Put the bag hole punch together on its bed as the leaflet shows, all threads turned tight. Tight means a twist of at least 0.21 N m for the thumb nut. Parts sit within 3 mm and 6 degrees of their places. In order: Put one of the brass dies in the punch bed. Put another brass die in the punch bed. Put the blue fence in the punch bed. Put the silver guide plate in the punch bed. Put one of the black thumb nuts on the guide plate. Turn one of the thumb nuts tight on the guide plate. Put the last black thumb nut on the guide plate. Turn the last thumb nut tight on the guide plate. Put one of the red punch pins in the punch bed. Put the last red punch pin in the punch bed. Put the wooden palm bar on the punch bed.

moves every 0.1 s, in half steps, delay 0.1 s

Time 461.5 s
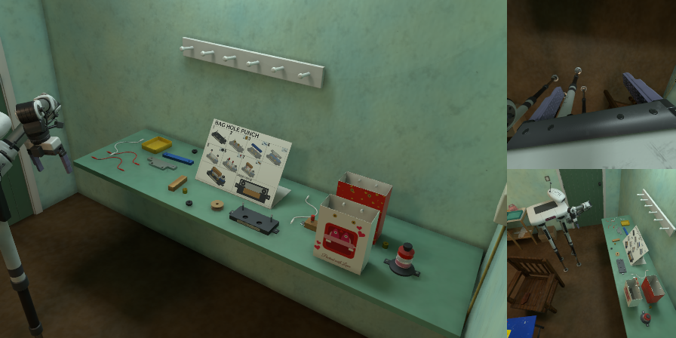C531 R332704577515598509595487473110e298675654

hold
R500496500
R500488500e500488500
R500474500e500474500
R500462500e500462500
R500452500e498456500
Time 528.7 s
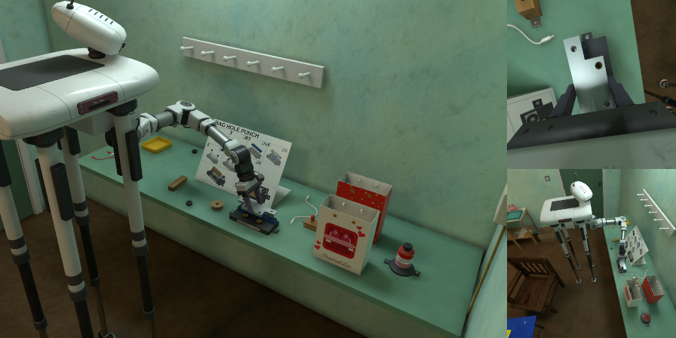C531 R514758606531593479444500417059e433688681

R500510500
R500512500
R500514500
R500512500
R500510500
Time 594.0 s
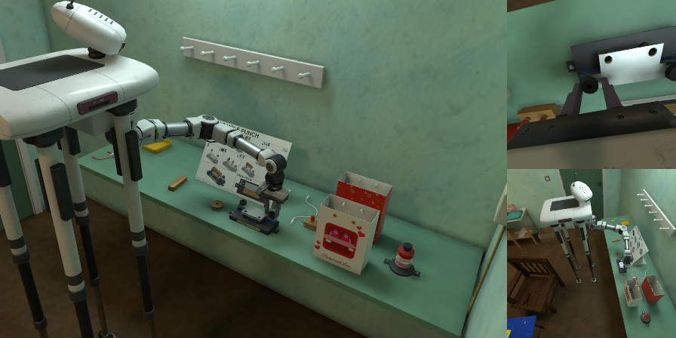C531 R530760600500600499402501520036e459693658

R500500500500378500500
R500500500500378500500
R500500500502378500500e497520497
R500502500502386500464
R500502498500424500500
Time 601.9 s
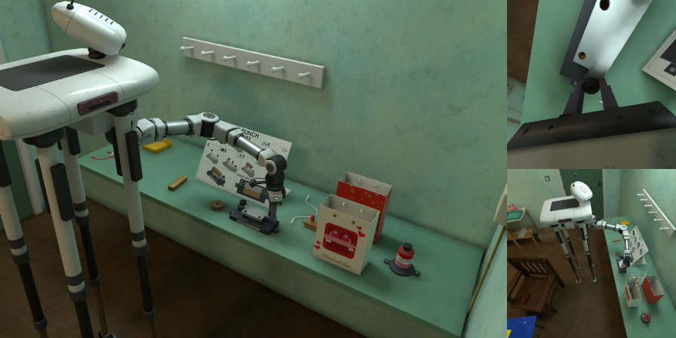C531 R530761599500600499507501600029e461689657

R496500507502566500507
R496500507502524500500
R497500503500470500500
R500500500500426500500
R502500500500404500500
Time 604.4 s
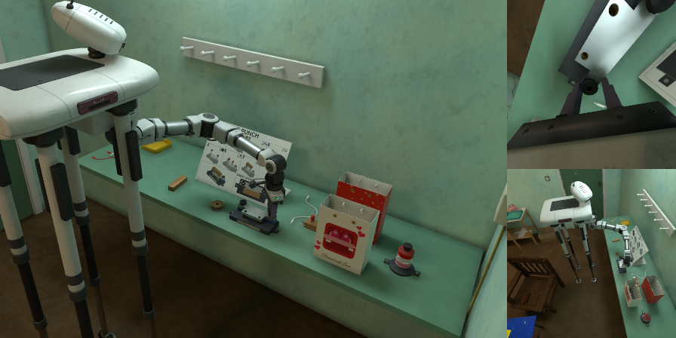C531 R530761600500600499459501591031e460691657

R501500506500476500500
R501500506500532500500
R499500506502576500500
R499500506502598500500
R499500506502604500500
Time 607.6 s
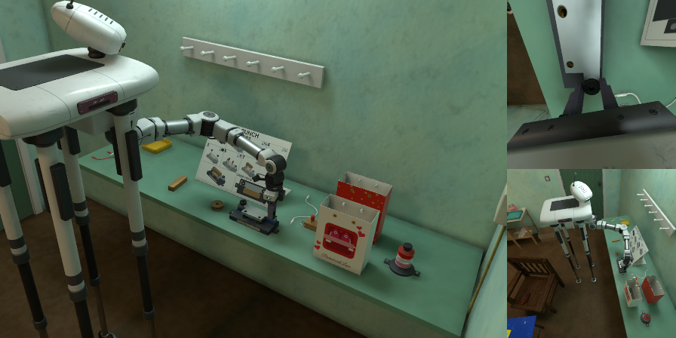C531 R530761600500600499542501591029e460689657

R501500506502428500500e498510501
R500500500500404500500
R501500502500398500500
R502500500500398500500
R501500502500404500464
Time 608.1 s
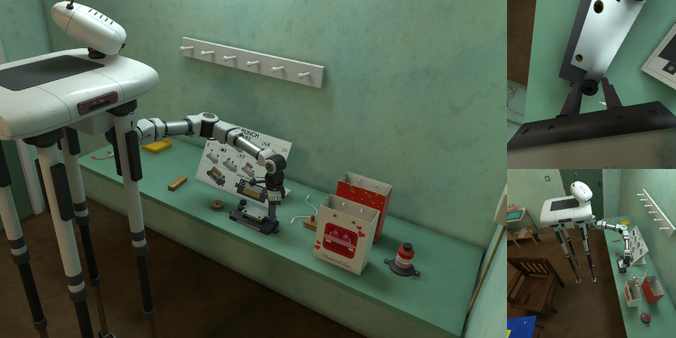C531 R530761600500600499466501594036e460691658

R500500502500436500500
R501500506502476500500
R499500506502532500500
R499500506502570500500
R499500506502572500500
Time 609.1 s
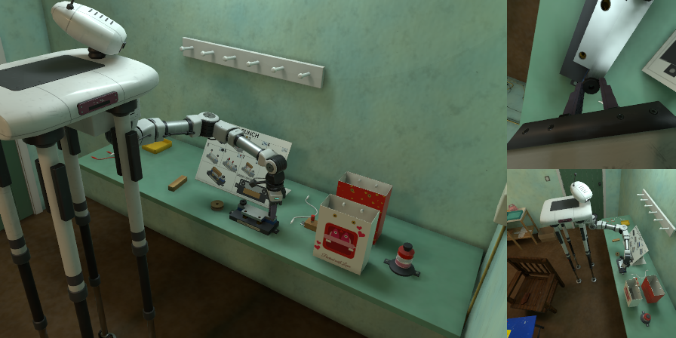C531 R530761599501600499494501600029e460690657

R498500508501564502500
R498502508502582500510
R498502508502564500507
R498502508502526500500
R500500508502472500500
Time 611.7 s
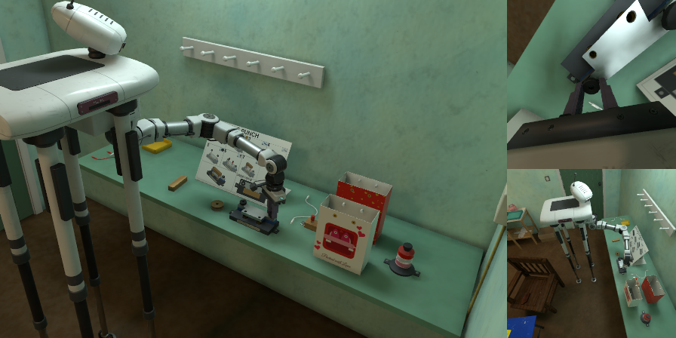C531 R530761600501600499459501591029e460691657

R498500501502524500500
hold
hold
R498500501500516502500
R498500501500526502500
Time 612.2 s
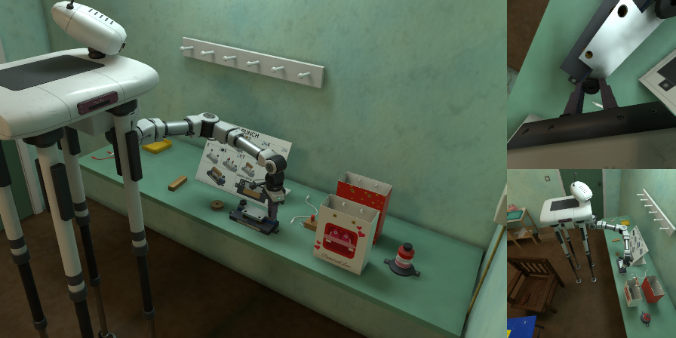C531 R530760599500600499470501595028e460690657

R498500501500522500500
hold
R496500501502508500500
hold
R500500500500500500500
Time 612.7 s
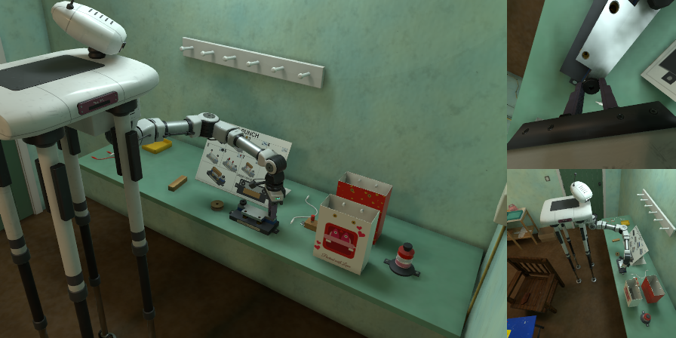C531 R530760599501600499478501598028e460690657

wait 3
R500500500500500500510
R498500500500502500508
R498500500500504502500
R498500500501506502500
hold
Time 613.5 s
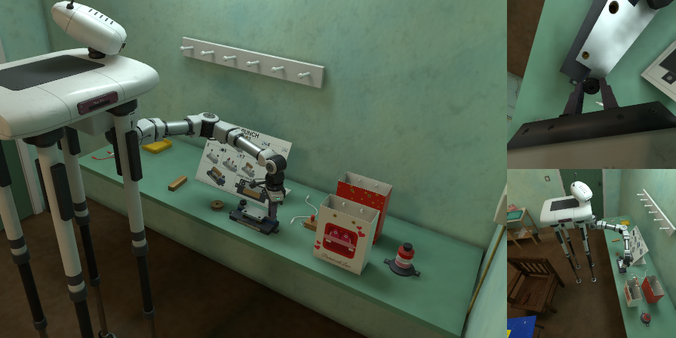C531 R530761600500600499479501598036e460690657

R498500500500502500500
hold
hold
hold
R500486500500498498497
R502476500501494496500
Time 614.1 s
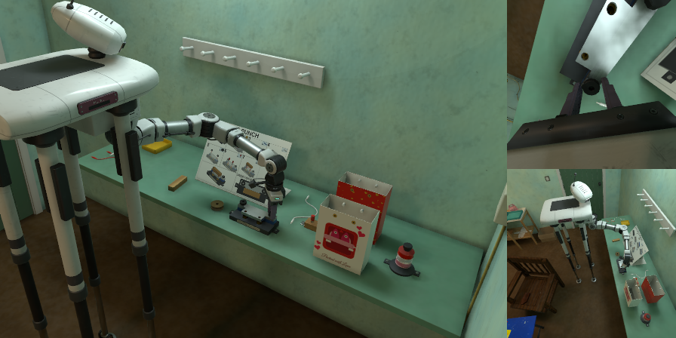C531 R530760599500600499480501598036e460689657

R506472499500484490500
R509480498498472483500
R513482499495460478500
R515480497493454476500
R517478498491450475500
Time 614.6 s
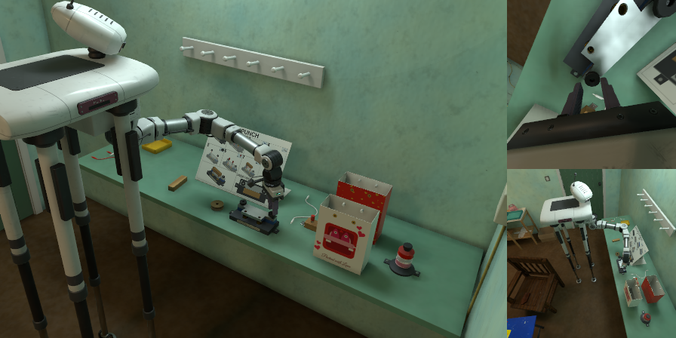C531 R532754599515599499455508589033e457687661

R519478496489448477500
R523478497487446478500
R524478495484446482500e490516508
R526478494481446483500e496522501
R526480494479446485500
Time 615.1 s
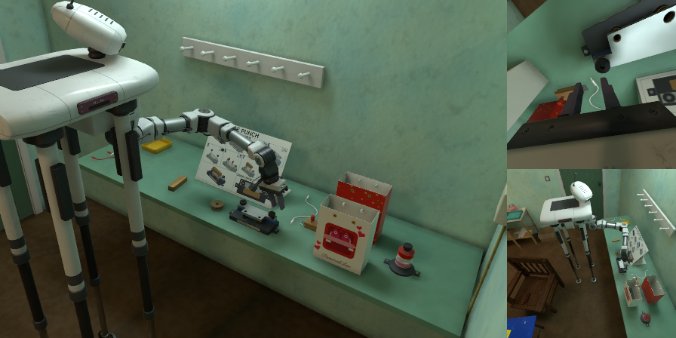C531 R538748598533594499423528557033e455690664

R528480494479446487500
R530482497476448488500
R532482495476448488500
R532486493476448490500
R534486494475448494500
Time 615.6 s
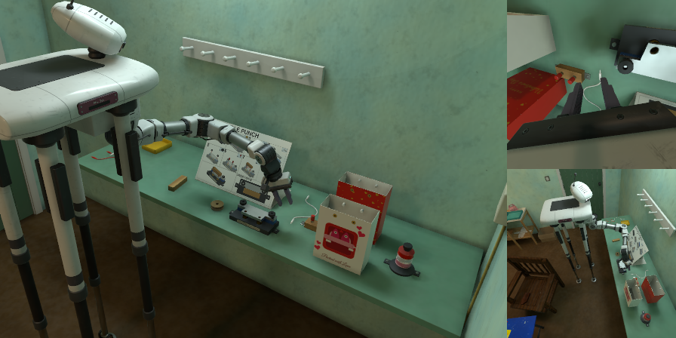C531 R545744597543590497411543514033e456694662

R534488494473448494500
R536488494472448495500
R539490493472448495500
R541494493472448497500
R543498494472448497500
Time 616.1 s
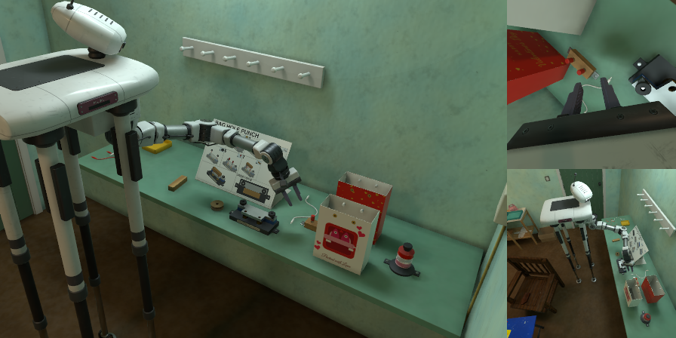C531 R554741595547588496418543462033e459699656

R547500495471448499500e519524463
R548502495471448499500
R550508496471448499500
R553510494471450499500
R557516495471450499500
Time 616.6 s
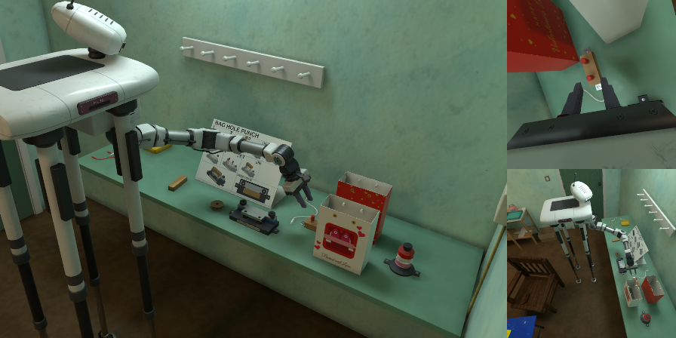C531 R568742594549587496449525418033e464703646

R559522495473450500500
R554528496475454500500
R550532497480458499500
R539532499484466498500
R527530498486474499500
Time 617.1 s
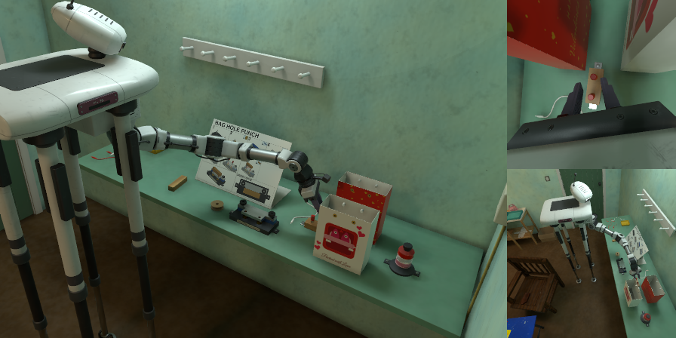C531 R581749593549587497485505401033e470705633

R516526502490482498500
R506522499496490499500
R502516500
hold
hold
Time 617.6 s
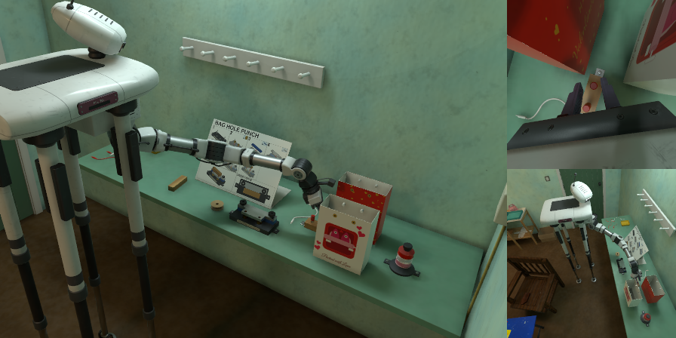C531 R583754593550587497493501400033e470706630

hold
R500512500500500500497
R500524498
R500534498
R502536499
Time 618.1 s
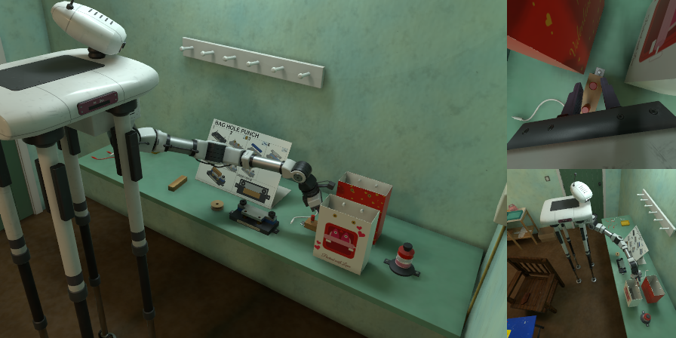C531 R583759593550587497493501400030e470708630

R502530499
R500522498
R500512500
hold
hold
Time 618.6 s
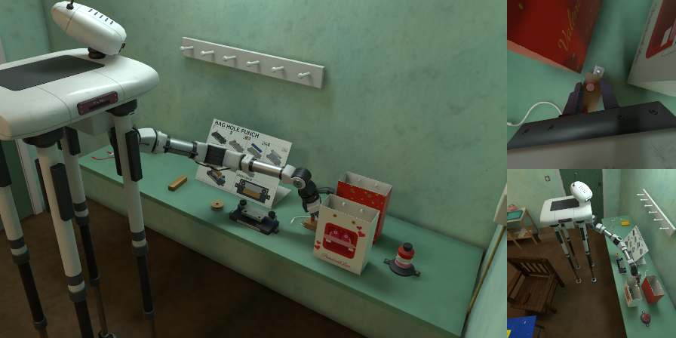C531 R583763593550587497493501400030e470709628

R500498500500500500470
hold
hold
hold
hold
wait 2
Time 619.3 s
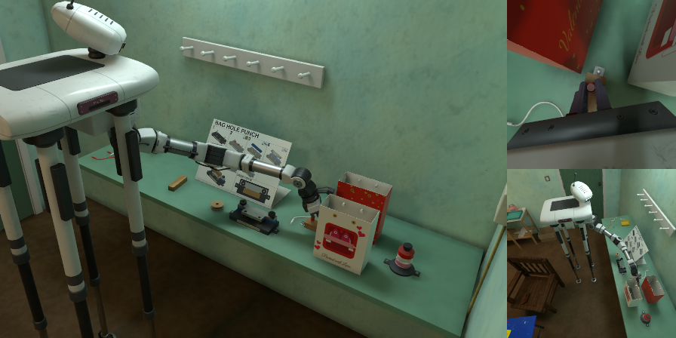C531 R583763593550587497493501400015e470709628

hold
R500486500
R498468500
R491446502
R479432503498500500500
R447428506498502500500
R413436510498502500500
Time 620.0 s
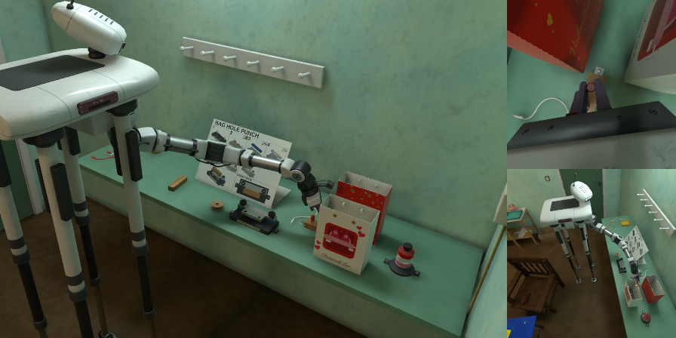C531 R578749593551586497493500400015e468707636

R390448513e443530585
R382458513
R376470510500502502500
R374482509500502500500
R373494509
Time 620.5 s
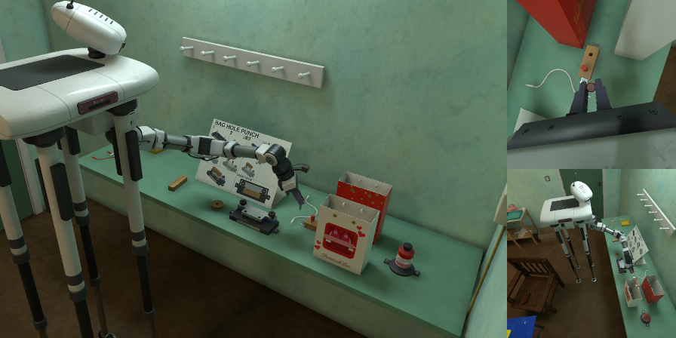C531 R548739596552585496492500400015e452715656

R377504506
R388518502
R404528498501500502500
R425536496
R445536497501498504500
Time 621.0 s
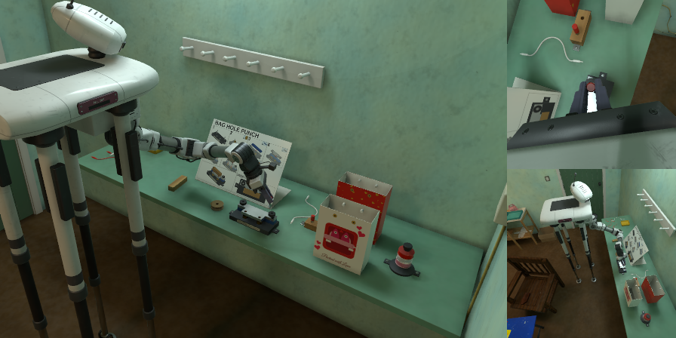C531 R524742597552585496492501400015e437724665

R469534499
R487528501501498502500e487520495
R496518499
R498508500500498500500
hold
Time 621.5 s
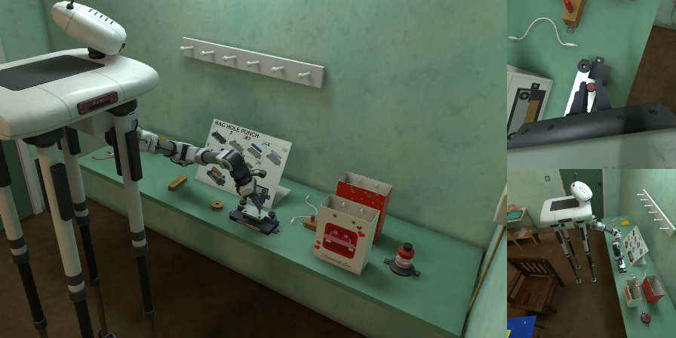C531 R518749597550586497493501400015e433728664

R500502500
hold
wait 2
R500500500
R502504500
R502508500
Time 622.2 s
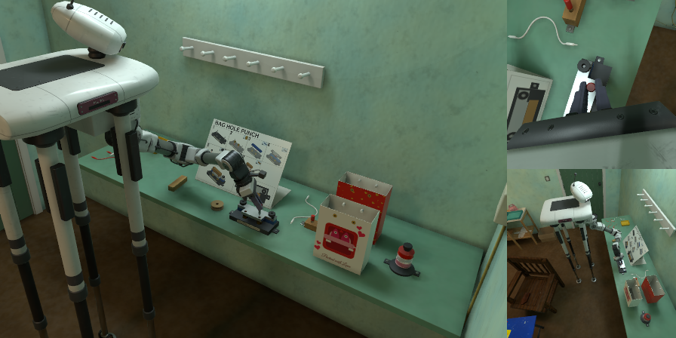C531 R518750597550586498494501400015e433728664

R500510500
R500512500
R500512500
R500512500
R500510500
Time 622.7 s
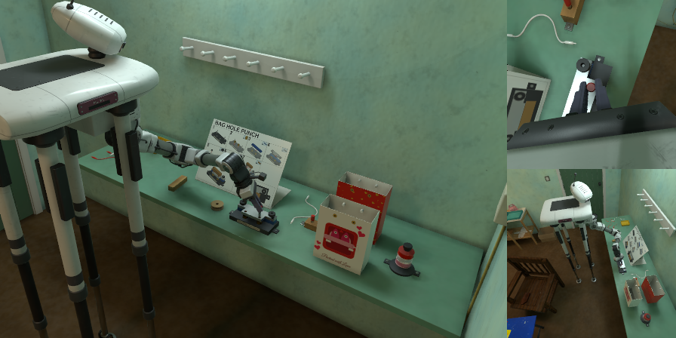C531 R518753597550586498494501400015e432729664

R500512500
R500512500
R500512500
R500512500
R500512500
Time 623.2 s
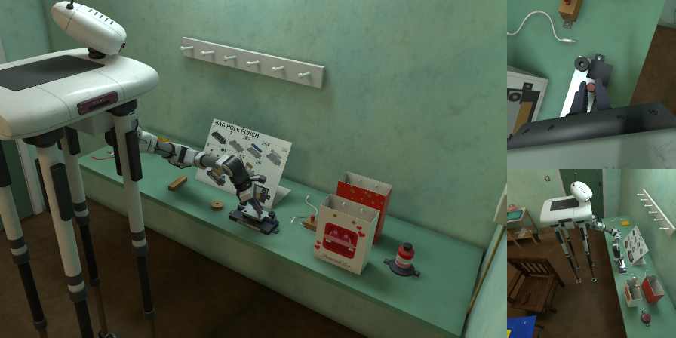C531 R518756597550586498494501400015e431730664

R500512500
R500510500
R500508500
R500506500
hold
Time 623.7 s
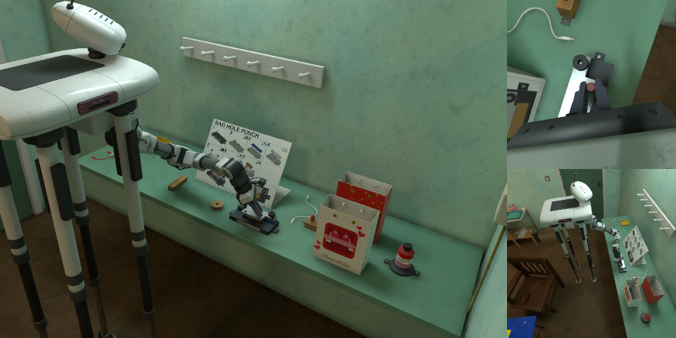C531 R518758597550586498494501400015e430731663

hold
R500500500500500500511
hold
hold
hold
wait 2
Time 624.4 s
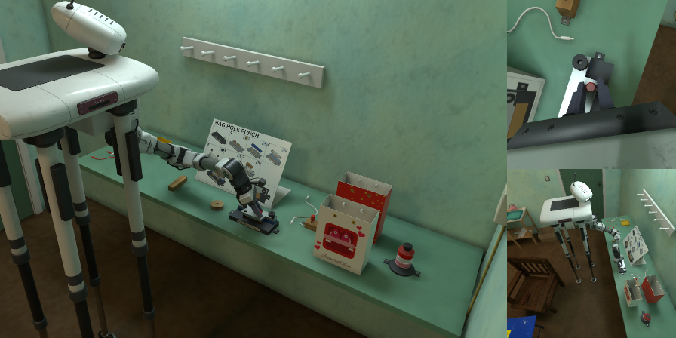C531 R518758597550586498494501400026e430731663

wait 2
R500486500
R502470500
R518456500
R541452501
R573454505
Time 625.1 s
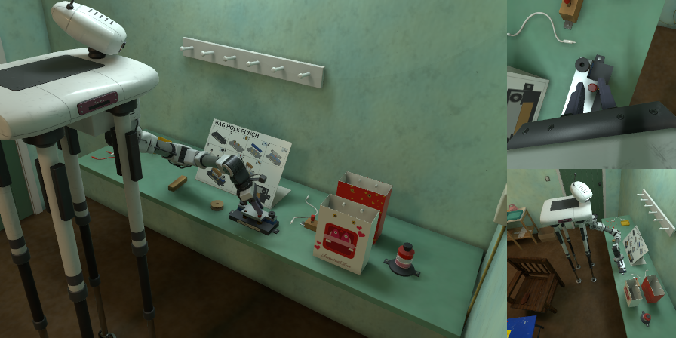C531 R522751597550586498494501400026e435727663

R598462505500502502508
R614472505
R620482504
R622496504500500498500
R618508505
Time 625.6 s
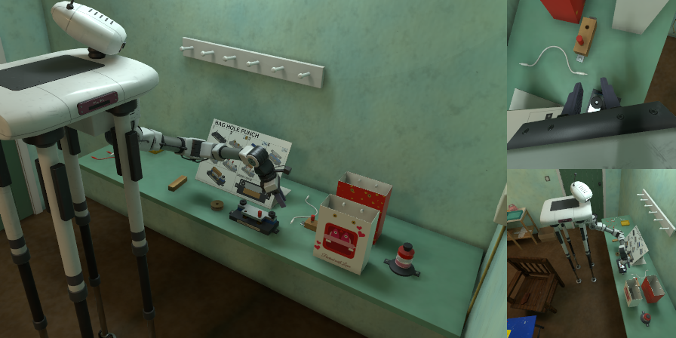C531 R547744598549587497493501400034e453715655

R606518505
R589524505
R571528505
R550532504
R528530503
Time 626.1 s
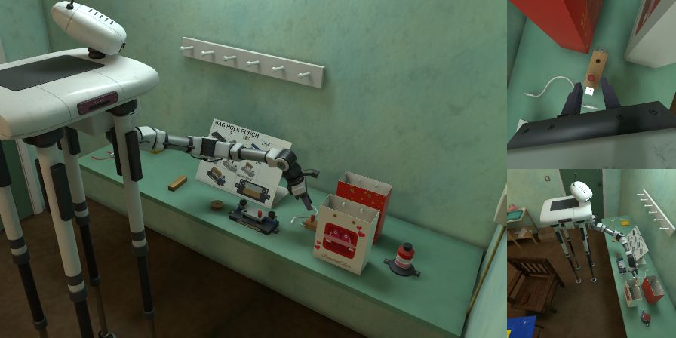C531 R570749599549587497493500400034e463710644

R512524501
R504516501
hold
R500504502
hold
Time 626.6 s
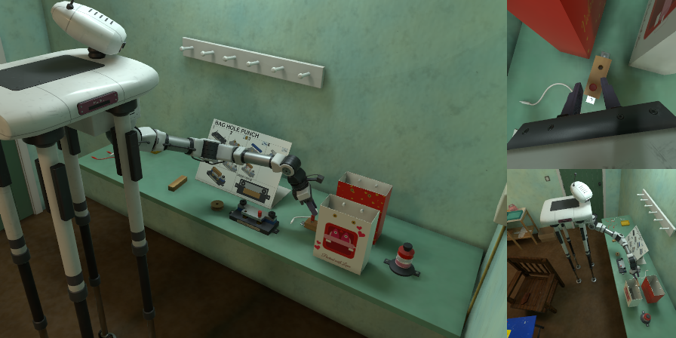C531 R573754599550586497493501400034e463711642

hold
hold
R500510500500498500496
R500522500
R498534500500500500500
R500536500
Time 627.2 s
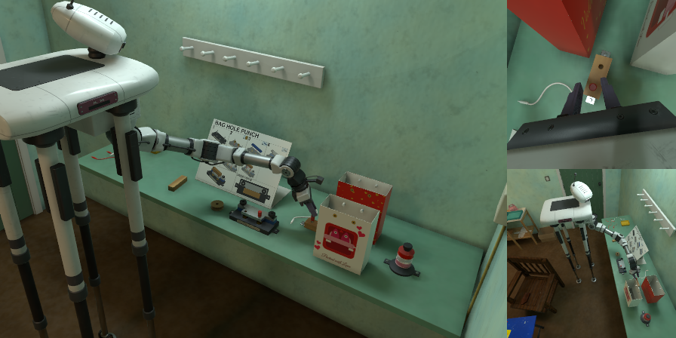C531 R573757599550587497494501400032e463713642

R500530500
R500520500
R500510500
hold
hold
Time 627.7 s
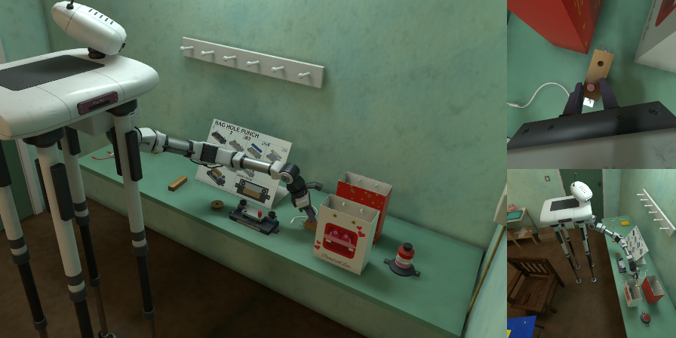C531 R573762599550586497493501400030e462715641

R500500500500500500470
hold
hold
hold
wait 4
R500486500
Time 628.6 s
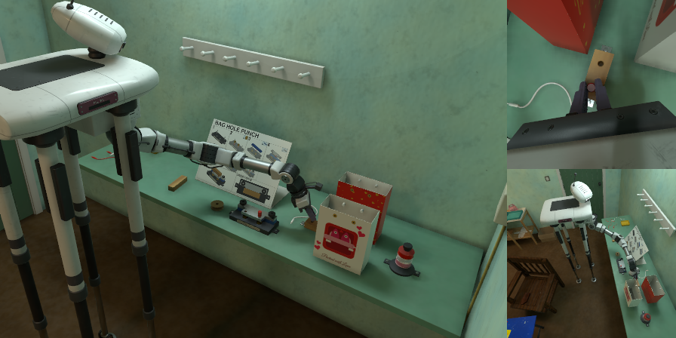C531 R573762599550586497493501400015e462715641

R498468500
R489444502500496500500
R475432502499494498500
R441432505499492496500e471506544
R408444507499490496500
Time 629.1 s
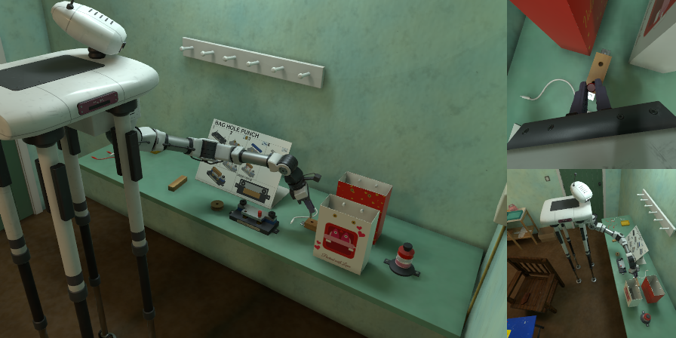C531 R564748600552585499498500400015e460712647

R385458510499490498500
R378468512499492498500
R374480511500494500500
R372488511500494500500
R372496513502494500500
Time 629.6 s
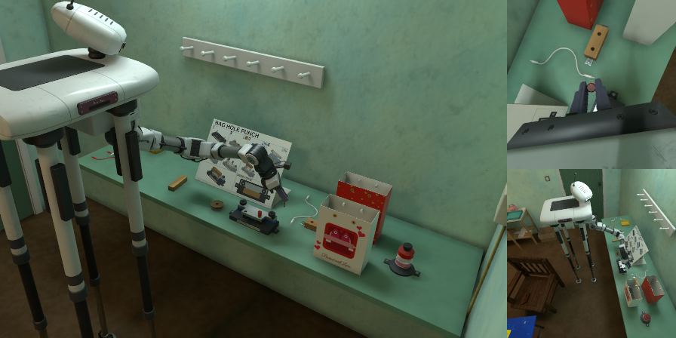C531 R533741603555584502504500400015e443721662

R374502513501494502500
R386508512501492504500e434518534
R401514511501492504500e444498536
R420522510501492506500e458482537
R438526508498492508500e470478532
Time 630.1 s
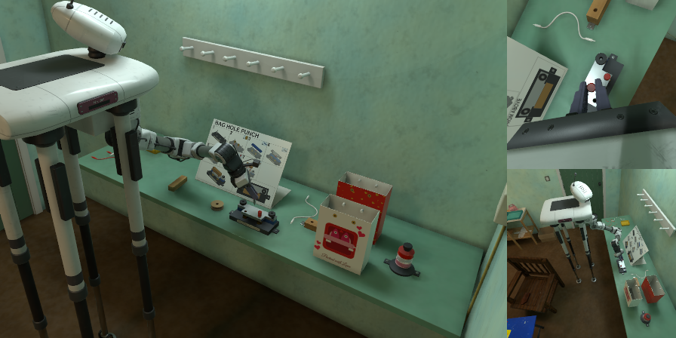C531 R509744606553585506510501401015e427723671

R464528506499492506500e484488517
R485526503499494504500
R496518501
R500508500
hold
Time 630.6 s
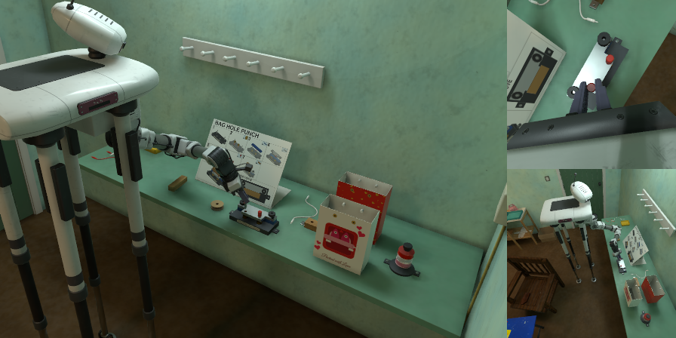C531 R504749607550586507514500401015e424723673

R500502500
hold
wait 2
R500502500
R500506500
R500510500
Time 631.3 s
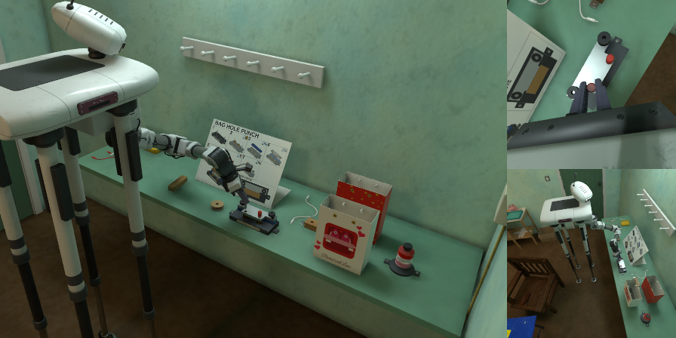C531 R504749607550586507514500401015e424723673

R500512500
R500512500
R500512500
R500512500
R500512500
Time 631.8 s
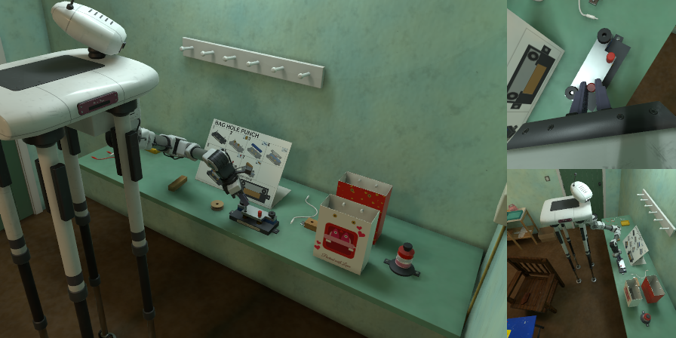C531 R504752607550586508514500401015e423724673

R500512500
R500512500
R500512500
R500512500
R500512500
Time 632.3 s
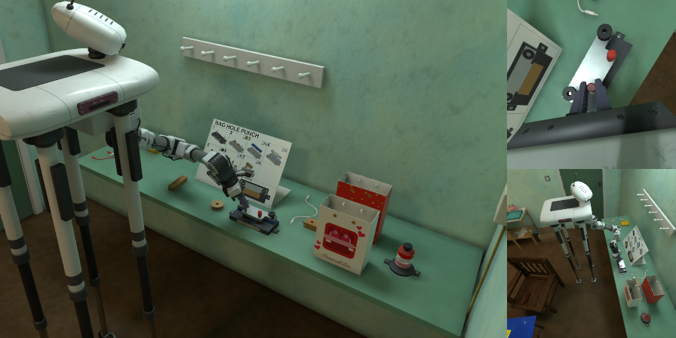C531 R504756607550586508514500401015e422725673

R500512500
R500512500
R500510500
R500508500
hold
